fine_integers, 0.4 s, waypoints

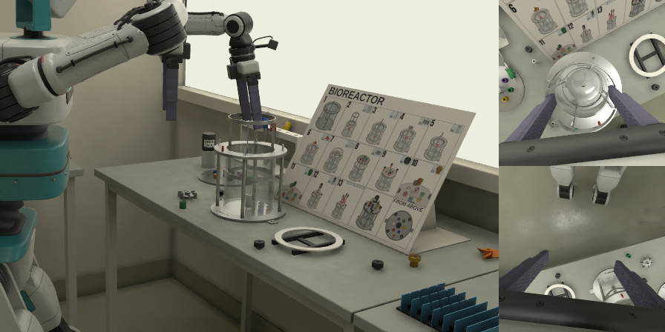R 372 26 318, 0 0 -100, 0 100 0, 128. L 607 227 257, 18 2 -98, 10 -100 0, 102. Base. Camera 260 -1664 607, 17 95 -24, 98 -17 4
37182,2616,31762,14,31415,31,12800,60746,22714,25734,-31179,-1508,-2889,10182,0,0,0

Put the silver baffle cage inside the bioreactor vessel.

37163,2589,31761,13,31413,29,12800,60659,22669,19208,-31188,-1504,-2874,12758,-1,1,0
